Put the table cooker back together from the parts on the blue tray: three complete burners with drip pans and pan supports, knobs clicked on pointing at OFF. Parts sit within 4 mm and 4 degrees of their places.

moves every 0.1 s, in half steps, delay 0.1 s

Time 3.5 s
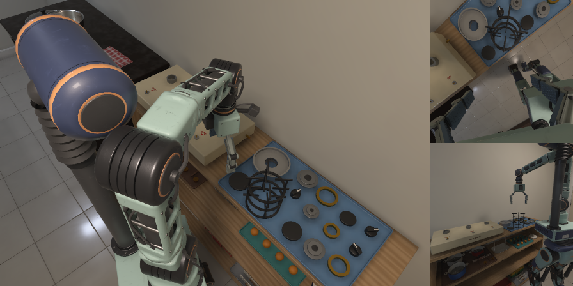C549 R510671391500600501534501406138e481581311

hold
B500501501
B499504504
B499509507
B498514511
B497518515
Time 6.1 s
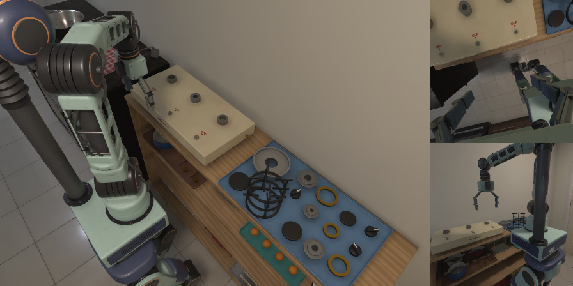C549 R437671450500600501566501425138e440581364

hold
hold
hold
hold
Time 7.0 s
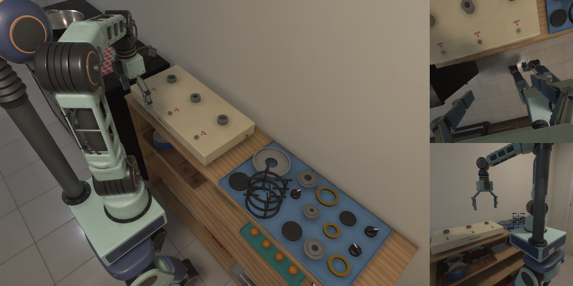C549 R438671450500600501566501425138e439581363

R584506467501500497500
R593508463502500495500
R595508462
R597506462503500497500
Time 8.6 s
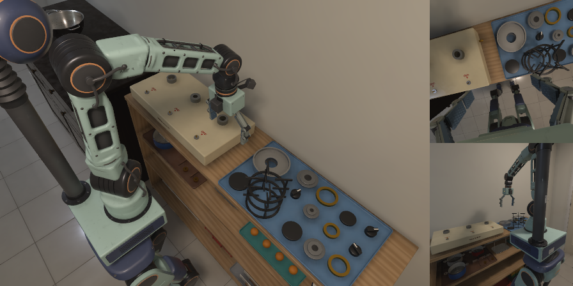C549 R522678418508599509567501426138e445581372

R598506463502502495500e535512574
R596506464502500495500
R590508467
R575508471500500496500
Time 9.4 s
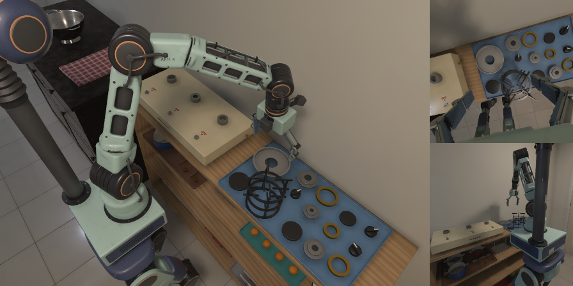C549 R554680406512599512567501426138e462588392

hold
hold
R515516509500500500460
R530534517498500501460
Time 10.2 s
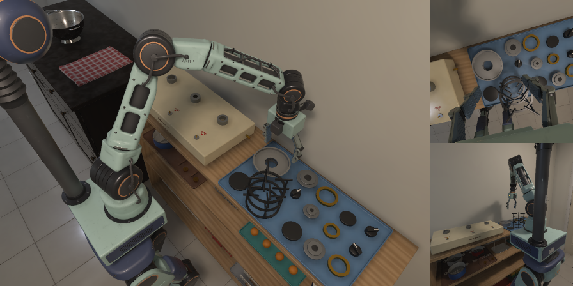C549 R563690411509599509567500425099e473595402

R539584520492500508460
R536584517492502506460
R529578516493502505463
R524566514497500503500
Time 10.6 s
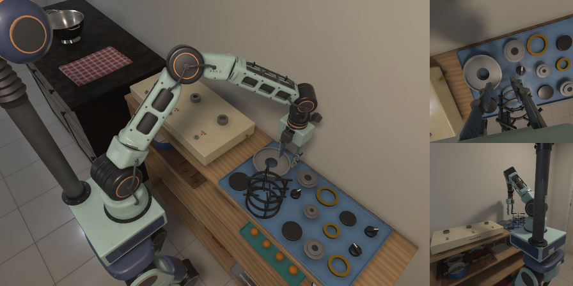C549 R573711416502600502566500425034e490613413

R517548508499500503500
R511532504498500501500
R505516502
R503510501
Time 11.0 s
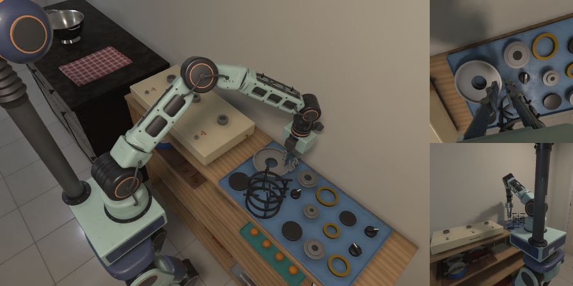C549 R576721418500600500566500425018e494619414

hold
hold
hold
hold
hold
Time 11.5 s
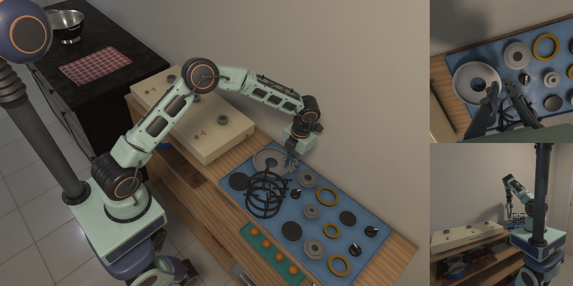C549 R576722418500600500566500425018e495619414

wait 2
R495520504501500502500e502512510
R492540508
R495544504
R500534500
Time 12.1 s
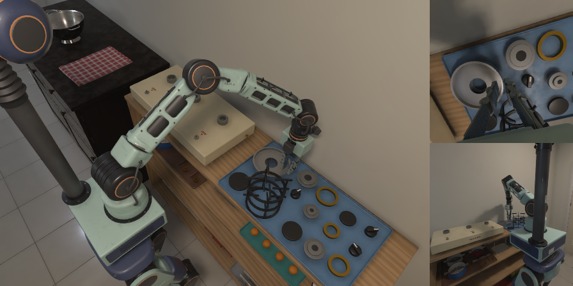C549 R575728419499600501566501425018e496622416

R501524497
R500516500
R499508503
R498502501
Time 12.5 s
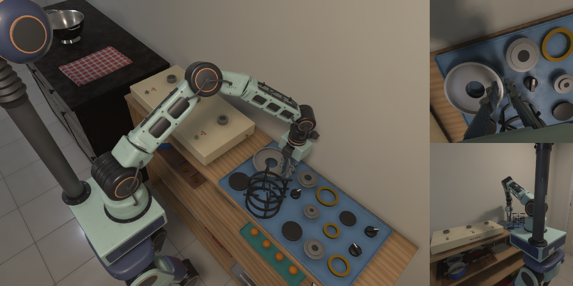C549 R575732419499600501566501425018e497624416

hold
R500498500500500500481
hold
hold
hold
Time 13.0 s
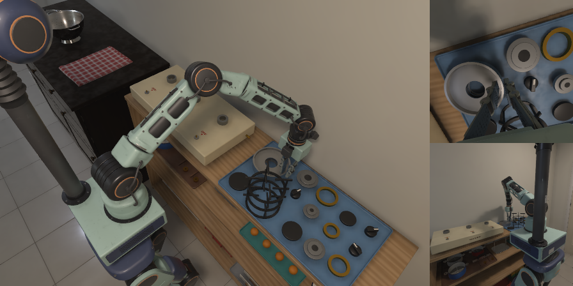C549 R575732419499600501566501425012e497624416

hold
hold
hold
hold
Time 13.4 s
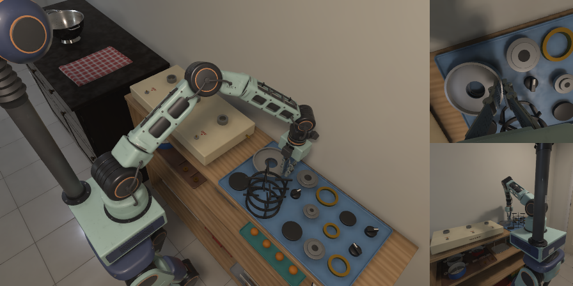C549 R575732419499600501566501425007e497624416

R500486500
R497470503
R488454512500502500500
R476448524
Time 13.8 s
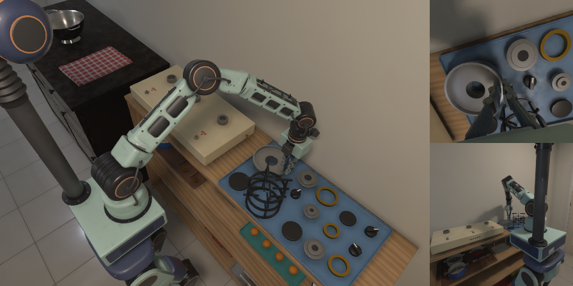C549 R575728419500600501566501425007e496622416

R458444543500504500500
R445446557500506500500
R433454567501506502500e436466524
R430464568501506502500
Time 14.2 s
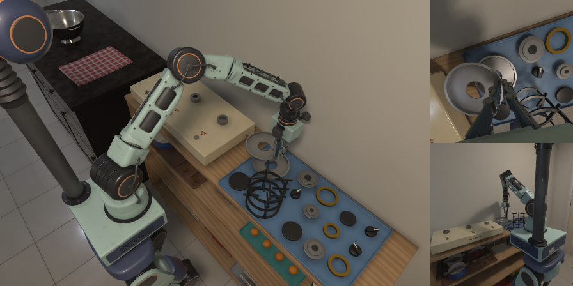C549 R563715431500600501563501422007e482612420

R429470571501508502500
R429472571500508500500
R427476572500506500500
R427478572499506503500
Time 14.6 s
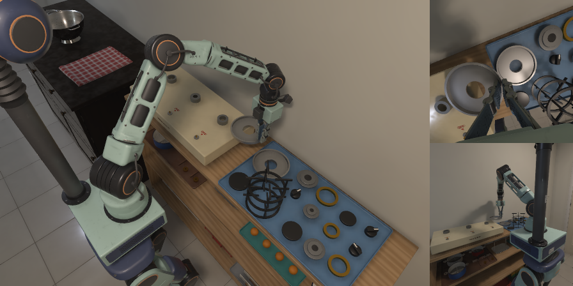C549 R546709447501600501558500419007e468606423

R429480571501508502500
R429484571501508502500e447494515
R428484574500508500500
R426486574500506500500
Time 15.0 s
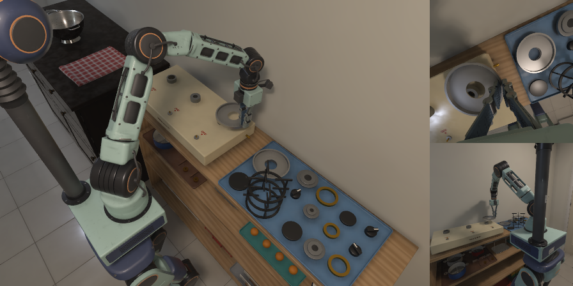C549 R530705463500600500553500415007e456605426

R427488572501506502500
R427488572503508501500
R427490576502508499500e457508517
R426490574500506500500e459512520
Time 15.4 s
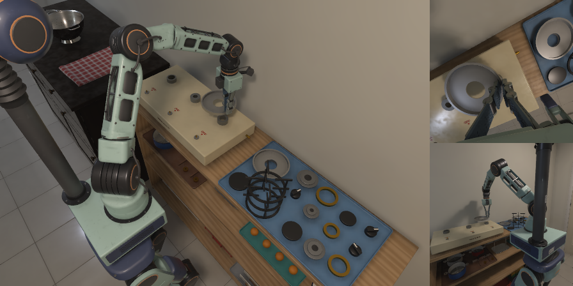C549 R516703477500600500549500413007e449604427

R427492572501506502500e464514518
R427494572503508501500
R426494574503508501500
R426494574500508500500
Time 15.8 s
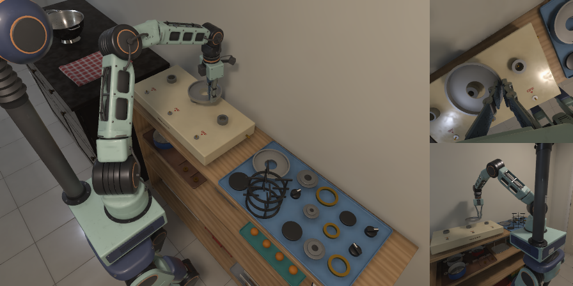C549 R497701495500600500543500410007e439609433

R427498572500506500500
R424500575503506501500
R424500575503506501500
R428504574502506499500e477540532
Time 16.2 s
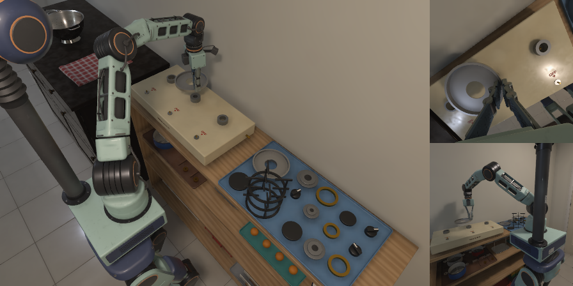C549 R480701511500600500539500408007e433615438

R426510574502508499500e478548534
R428514574e487552534
R435520566503504501500
R442526556503506501500
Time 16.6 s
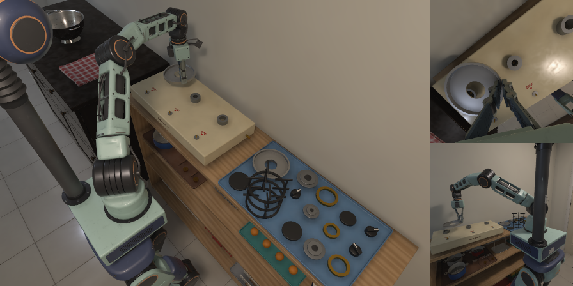C549 R464704526501600500534499406007e430627446

R461528539
R477524523501502502500
R490516513
R496512506
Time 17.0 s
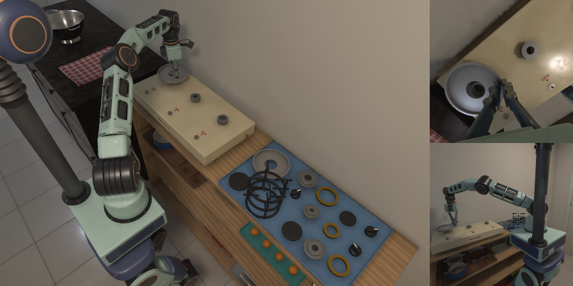C549 R458709532501600499532499405007e430633449

hold
hold
hold
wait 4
R495504498501500502500
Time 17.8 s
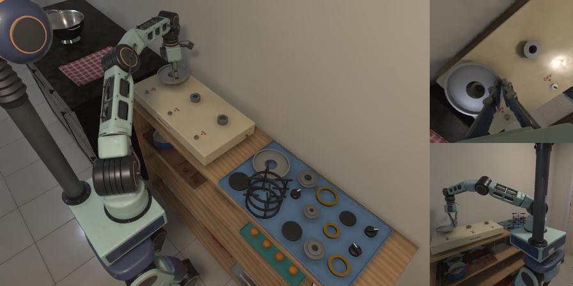C549 R458710533500600500532500405007e430634450

R489506496502500504500
R488508497
R492506497501500502500
R497508499
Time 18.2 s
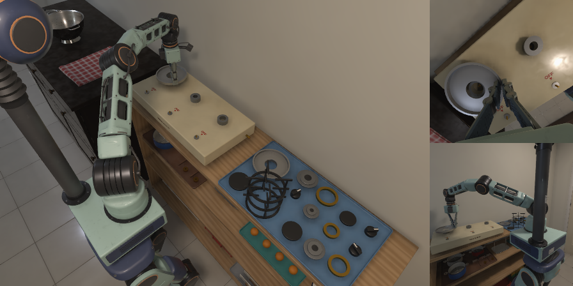C549 R456711532498600500532501405007e429633449

R500508500
R500510500
R500510500
R502516499
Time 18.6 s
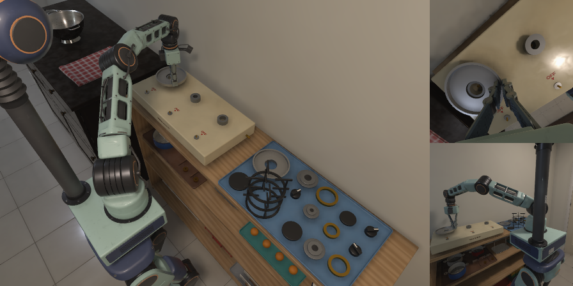C549 R456714532498600500532501405007e429634449

R502520499
R500522500
R500520500
R500512500
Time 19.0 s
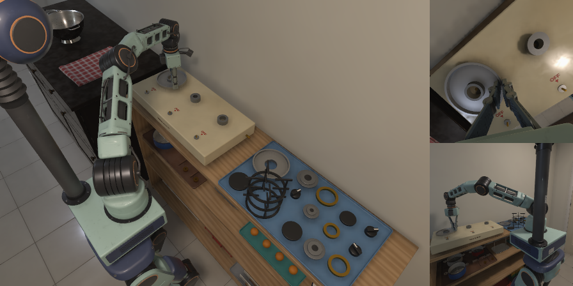C549 R456718532498600500532501405007e429635450

hold
hold
R500500500500500500511
hold
hold
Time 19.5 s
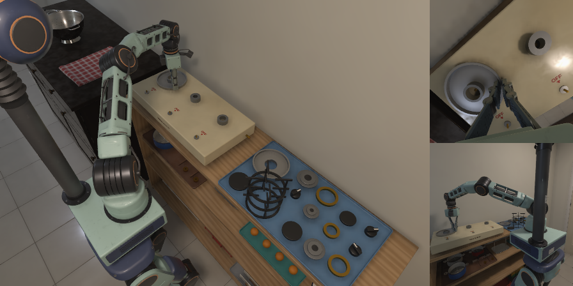C549 R456719532498600500532501405008e428635450

hold
R500490500
R502472499
R509458491
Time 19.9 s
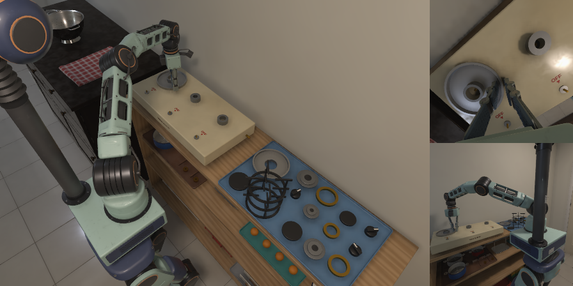C549 R456717532498600500532501405018e429634449

R520454480500498500500
R536454467500496500500e500460480
R554458450500494500500e501452473
R566468438500492500500
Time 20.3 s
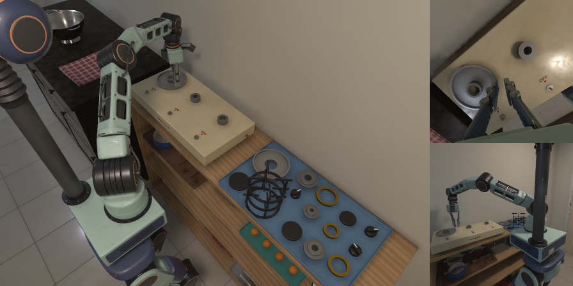C549 R461708528498600501534501406018e429628446

R576476429500492500500
R576486429498492501500
R578492428497492499500
R576498429497490499500
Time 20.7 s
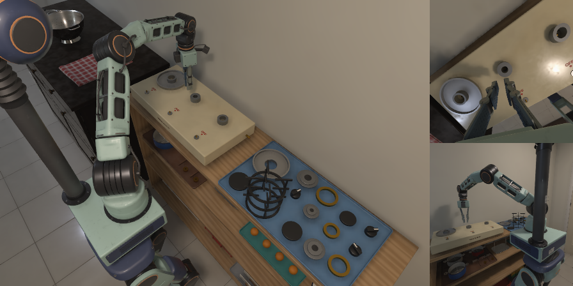C549 R479703511498600501540502408018e434614438

R577500427499490498500e523472479
R578502428500492500500e524478481
R577504431499492498500
R578508428497490499500
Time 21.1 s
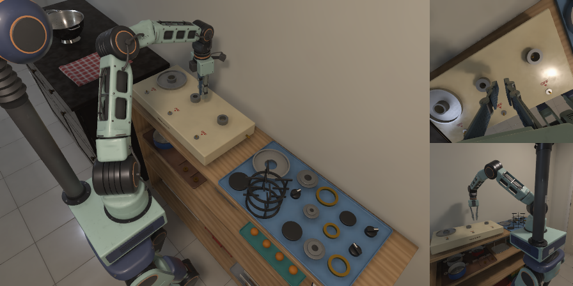C549 R496703496498600501546502411018e440609433

R578508428498490501500
R576510429500490500500
R576512429499490498500e536494488
R576514429499490498500e536500493
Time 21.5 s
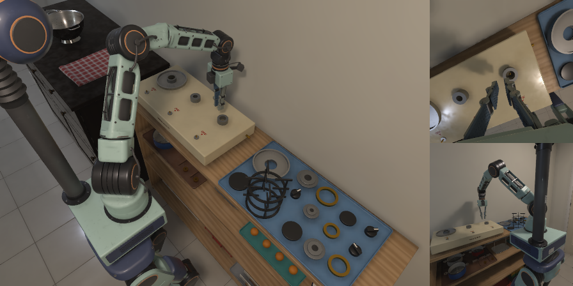C549 R513705480499600501553502415018e449606429

R577516431499492498500
R575520432500492500500
R573522433500492500500
R575526432499492498500
